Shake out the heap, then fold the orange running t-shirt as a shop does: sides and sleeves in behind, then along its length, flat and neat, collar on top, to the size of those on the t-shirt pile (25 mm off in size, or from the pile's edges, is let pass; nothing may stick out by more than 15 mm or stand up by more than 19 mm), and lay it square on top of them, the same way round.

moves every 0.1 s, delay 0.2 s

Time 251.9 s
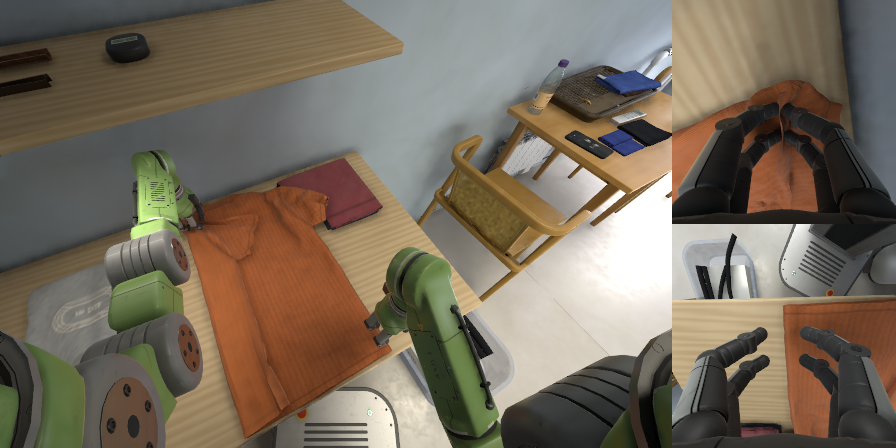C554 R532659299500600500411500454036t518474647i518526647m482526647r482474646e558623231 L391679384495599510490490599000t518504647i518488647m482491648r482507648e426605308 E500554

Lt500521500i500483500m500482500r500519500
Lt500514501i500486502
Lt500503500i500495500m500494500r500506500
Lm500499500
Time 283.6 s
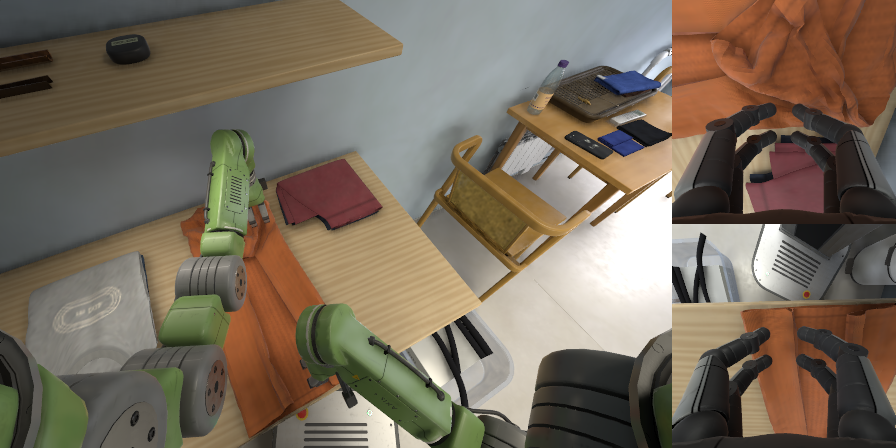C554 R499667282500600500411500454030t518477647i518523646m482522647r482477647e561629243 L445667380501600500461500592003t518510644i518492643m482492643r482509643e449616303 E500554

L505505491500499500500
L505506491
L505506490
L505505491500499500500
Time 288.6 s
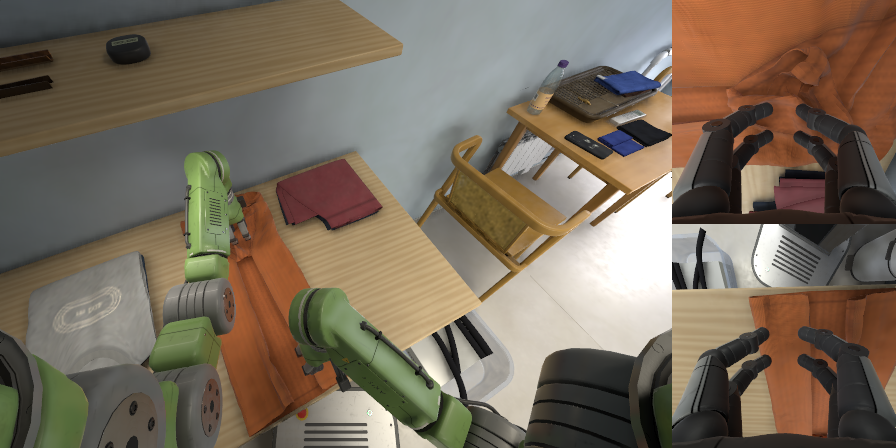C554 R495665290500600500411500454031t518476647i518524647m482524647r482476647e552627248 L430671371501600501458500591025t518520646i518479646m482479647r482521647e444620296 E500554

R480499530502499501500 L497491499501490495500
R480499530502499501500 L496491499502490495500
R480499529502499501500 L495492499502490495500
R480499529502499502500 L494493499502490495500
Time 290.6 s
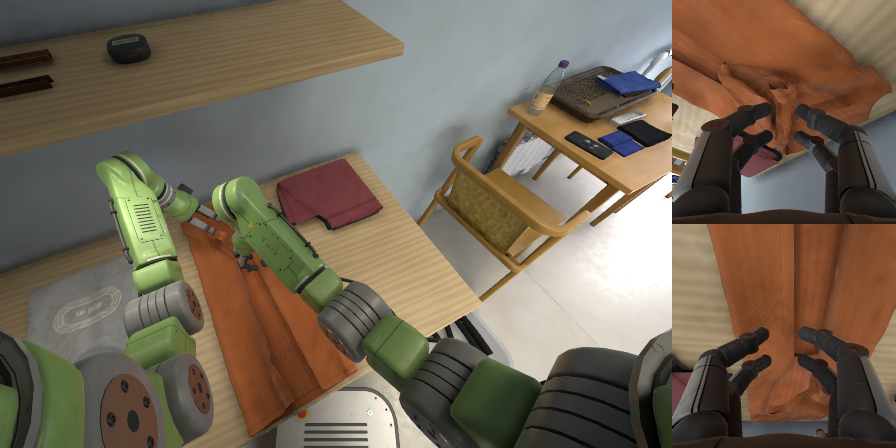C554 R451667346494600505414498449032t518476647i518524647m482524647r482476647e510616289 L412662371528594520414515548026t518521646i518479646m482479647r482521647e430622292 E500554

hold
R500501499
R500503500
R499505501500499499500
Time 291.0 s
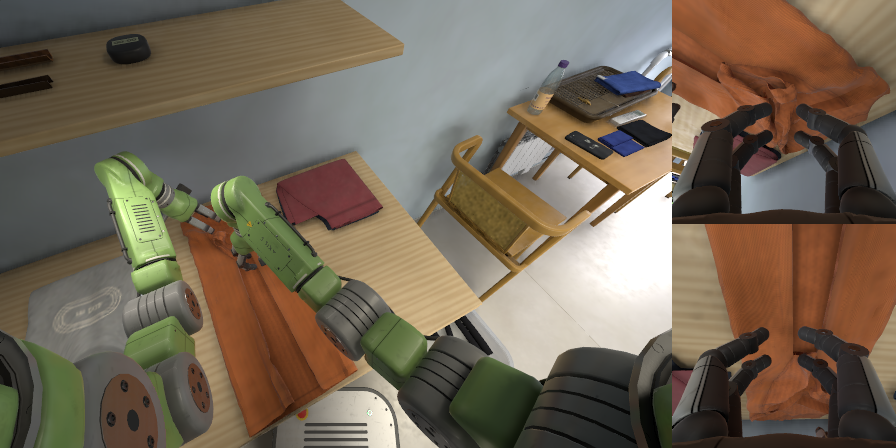C554 R451667347494600506414498448032t518476647i518524647m482524647r482476647e509616289 L411662371528594520414515548026t518521646i518479646m482479647r482521647e429621292 E500554

R498507501
R497508501
R498510501499500500500
R498509502499500499500
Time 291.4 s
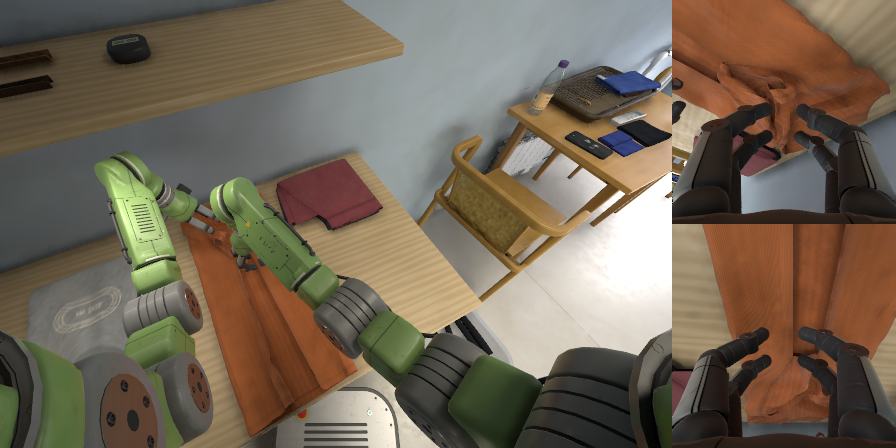C554 R450670347495600505415498448032t518476647i518524647m482524647r482476647e508616290 L411662371528594520414515548026t518521646i518479646m482479647r482521647e430621292 E500554

R498510501499499499500
R498510501
R499510500499500500500
R500510500
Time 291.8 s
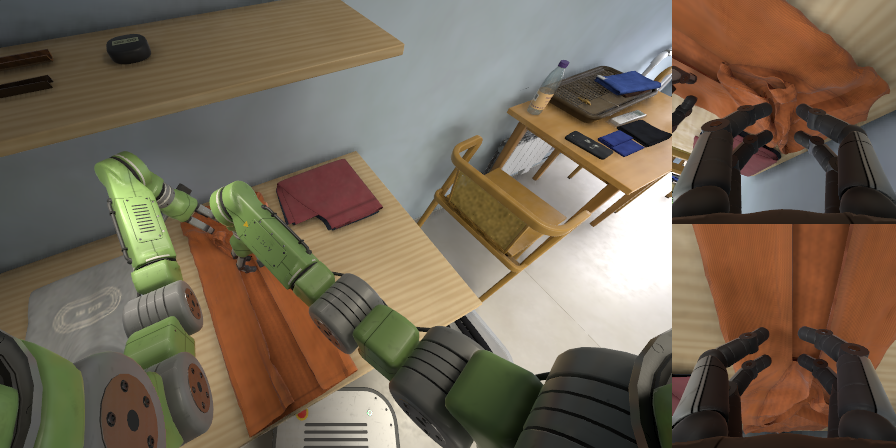C554 R448674348496600504415499447032t518476647i518524647m482524647r482476647e506614292 L411662371528594520414515548026t518521646i518479646m482479647r482521647e430622292 E500554

R501509500500500500500
R501509499
R501508499
R501506499
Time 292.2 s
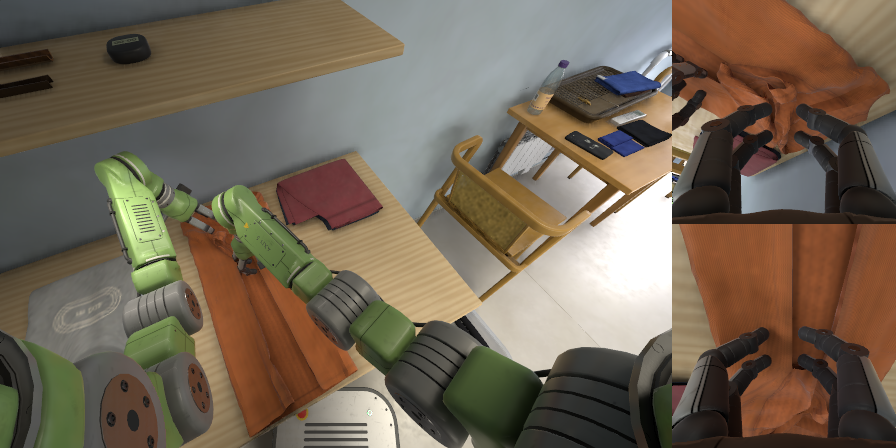C554 R448679349497600503415499447032t518476647i518524647m482524647r482476647e506614293 L411662371528594520414515548026t518521646i518479646m482479647r482521647e430622292 E500554

R501504500
hold
hold
hold
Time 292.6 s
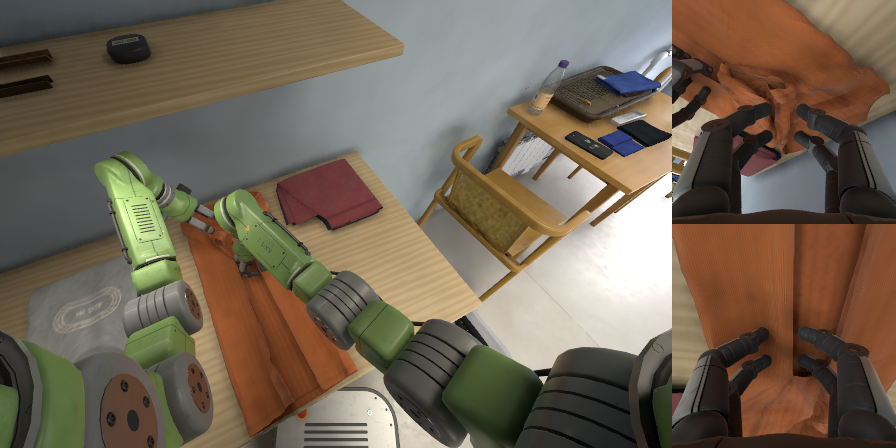C554 R448682349497600503415499447032t518476647i518524647m482524647r482476647e506614293 L411662371528594520414515548026t518521646i518479646m482479647r482521647e430622292 E500554

hold
hold
R501498499
hold
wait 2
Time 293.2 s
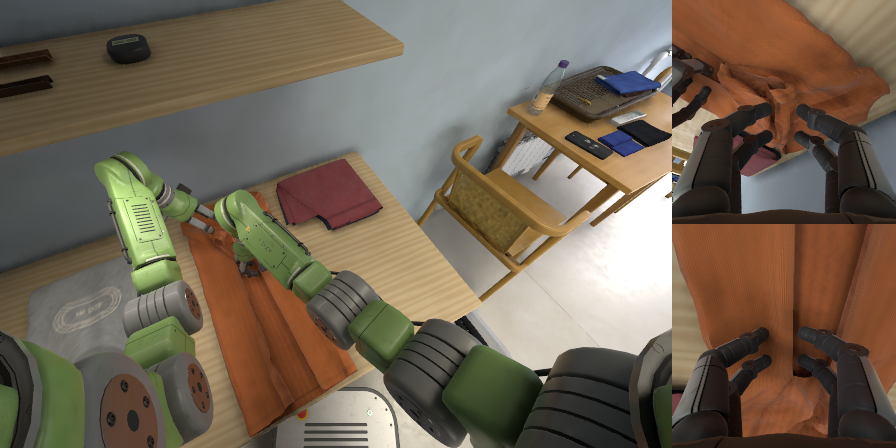C554 R448681349496600503415499447031t518476647i518524647m482524647r482476647e506614293 L411662371528594520414515548026t518521646i518479646m482479647r482521647e430621292 E500554

Rt500505500i500495500m500495500r500505500
hold
Rt500505500m500495500r500505500
Rt500505500i500495500m500495500r500506500
Rt500505500i500495500m500495500r500505500
Rt500505500i500495500m500495500r500506500
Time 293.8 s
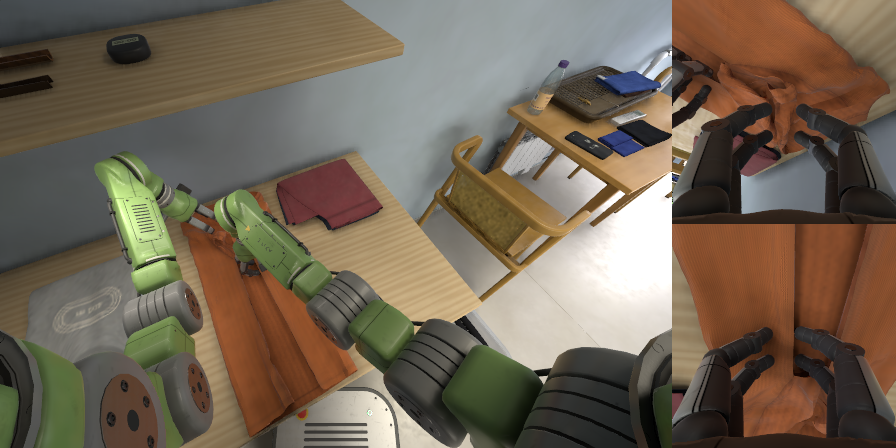C554 R448682349496600503415499447022t518482647i518519646m482519647r482481647e506614293 L411662371528594520414515548026t518521646i518479646m482479647r482521647e430622292 E500554

Rt500505500i500495500m500495500r500506500
Rt500505500i500495500m500495500r500506500
Rt500505500i500495500m500495500r500506500
Rt500505500i500495500m500495500r500506500
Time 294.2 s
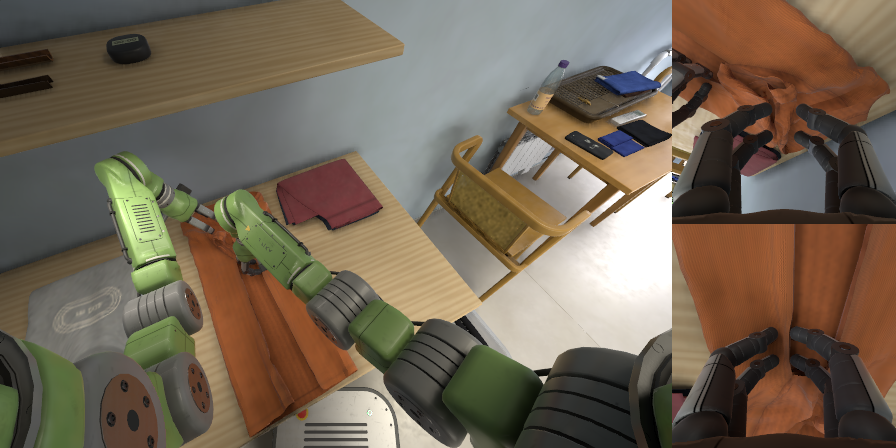C554 R448682349496600503415499447010t518488647i518514647m482514647r482488647e506614293 L411662371528594520414515548026t518521646i518479646m482479647r482521647e430622292 E500554

Rt500505500i500495500m500495500r500506500
Rt500505500i500495500m500495500r500506500
Rt500506499i500494499m500494499r500507499
Rt500507499i500493499m500492499
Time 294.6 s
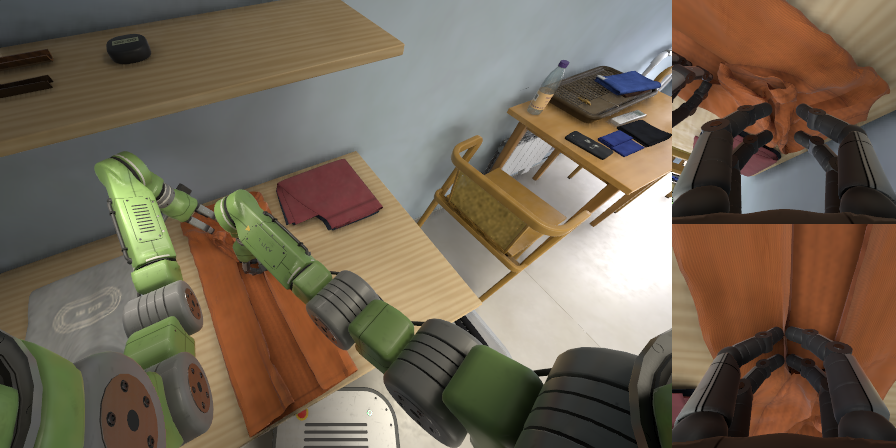C554 R448682349496600503415499447000t518493647i518509647m482510647r482493648e506614293 L411662371528594520414515548026t518521646i518479646m482479647r482521647e430622292 E500554

Rt500503499i500497499m500494499r500505498
Rt500516491i500477488m500477488r500524487
Rt500529481i500460472m500460472r500542470
Rt500538472i500450458m500450457r500552454
hold
Rt500533475r500551455
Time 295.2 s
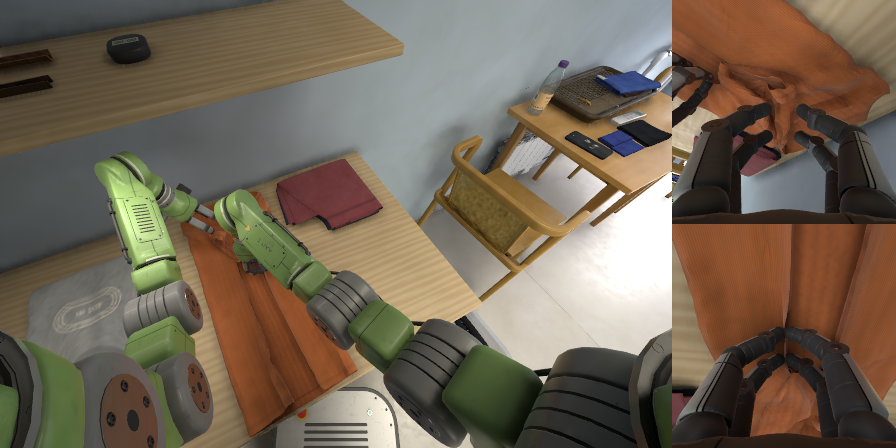C554 R448681349497600503415499447000t518497646i518508647m482509648r482493649e506614293 L411662371528594520414515548026t518521646i518479646m482479647r482521647e430622292 E500554

hold
R502499498
hold
hold
R501498500
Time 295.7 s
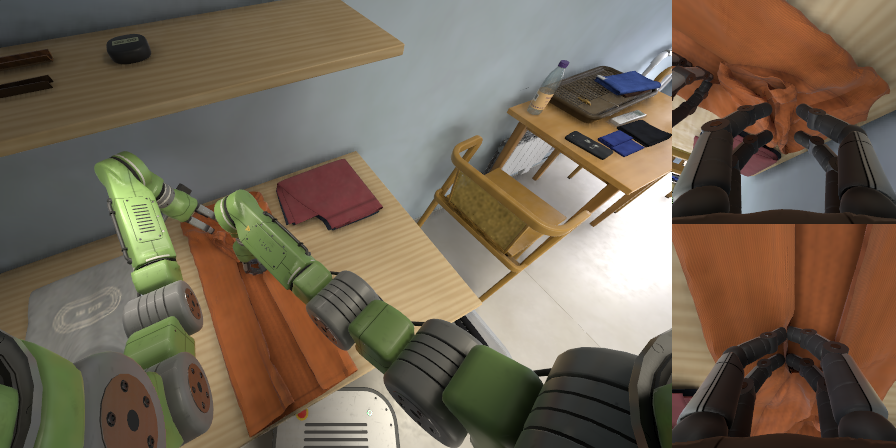C554 R448682349496600503415499447000t518498646i518508647m482509648r482493648e506615293 L411662371528594520414515548026t518521646i518479646m482479647r482521647e430622292 E500554

R502497500
R503495500
R504494500
R504493500
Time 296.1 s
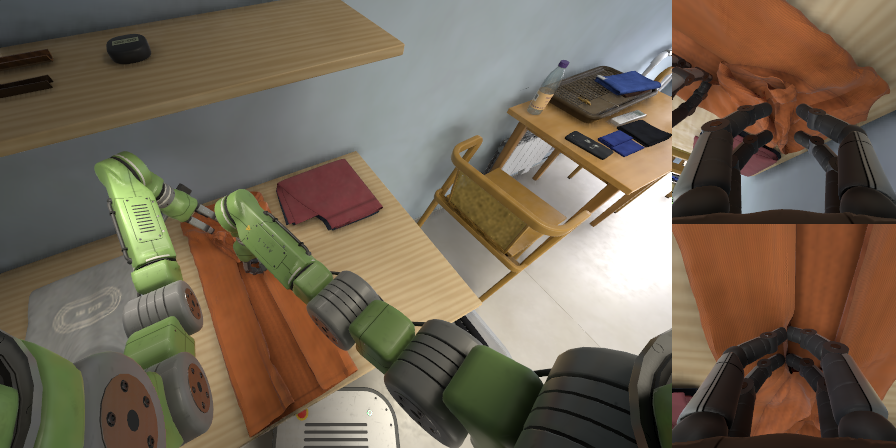C554 R449681349496600503415499447000t518498646i518508647m482509648r482493648e506615293 L411662371528594520414515548026t518521646i518479646m482479647r482521647e430622292 E500554

R504493500
R504494500
R503494501
R503495500
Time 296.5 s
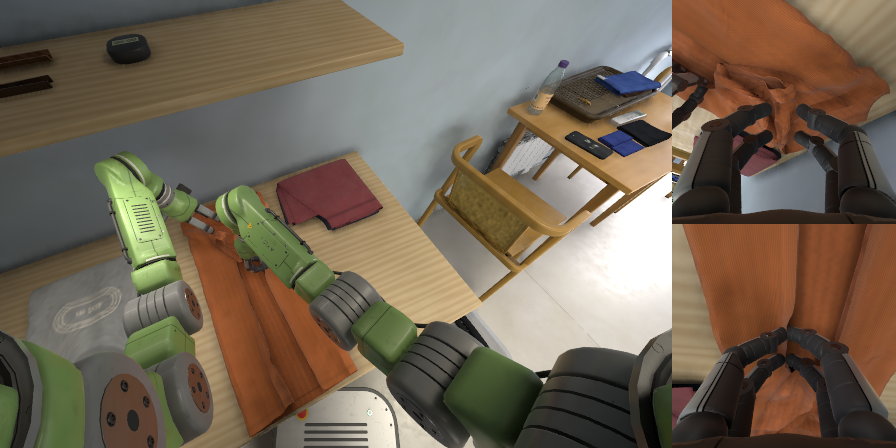C554 R450678349496600503415499447000t518498646i518508647m482509648r482493648e507615293 L411662371528594520414515548026t518521646i518479646m482479647r482521647e430622292 E500554

R502496500
R502498499
hold
hold
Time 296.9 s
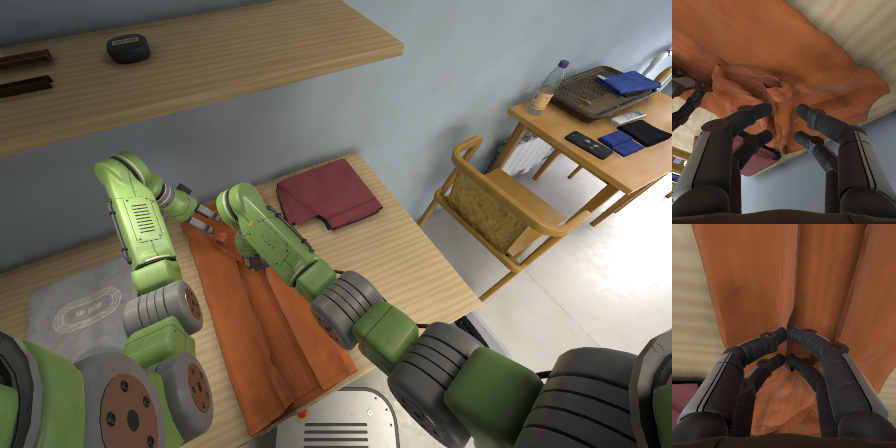C554 R450677350496600503415499447000t518498646i518508647m482509648r482493648e507615293 L411662371528594520414515548026t518521646i518479646m482479647r482521647e430621292 E500554

hold
R502497500
R503496500
R505495501
R506495501
R507495502
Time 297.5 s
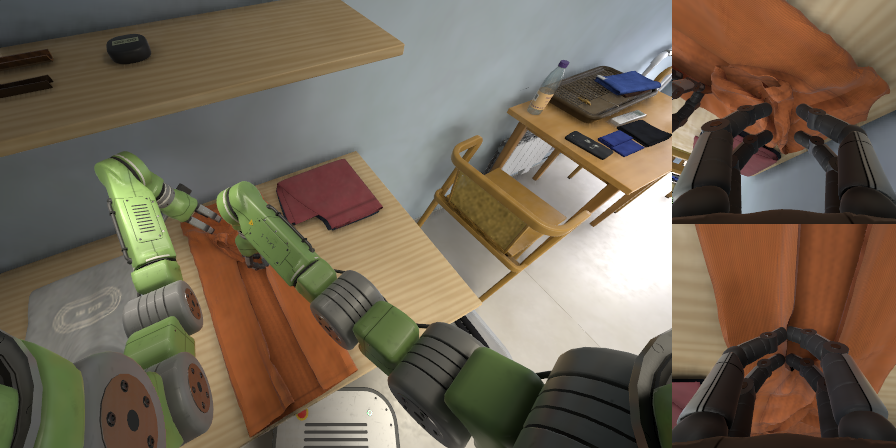C554 R451676350496600503415499447000t518498646i518508647m482509648r482493648e508615293 L411662371528594520414515548026t518521646i518479646m482479647r482521647e430622292 E500554

R507496502
R507497502
R506498502
R506501502
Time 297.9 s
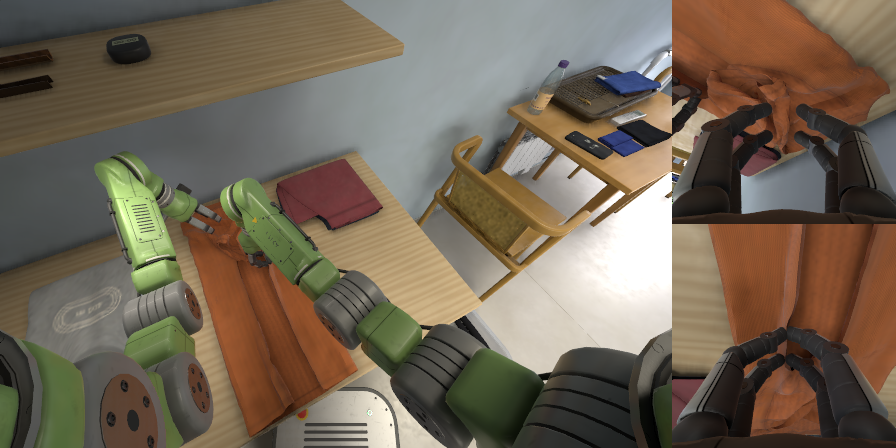C554 R453675351496600503415498447000t518498646i518508647m482509648r482493648e509615293 L411662371528594520414515548026t518521646i518479646m482479647r482521647e429621292 E500554

R506504501
R505506500
R503506499
R501506499
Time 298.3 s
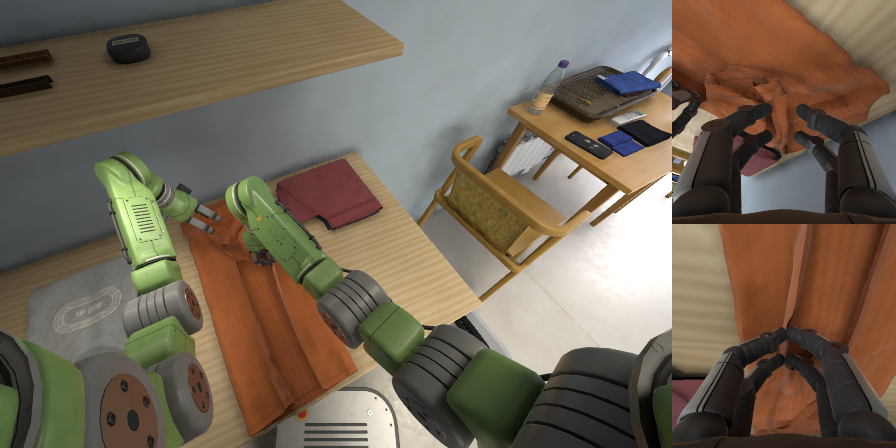C554 R455676352496600503415499447000t518498646i518508647m482509648r482493648e510616293 L411662371528594520414515548026t518521646i518479646m482479647r482521647e430622292 E500554

R500505499
R500504499
R500503498
hold
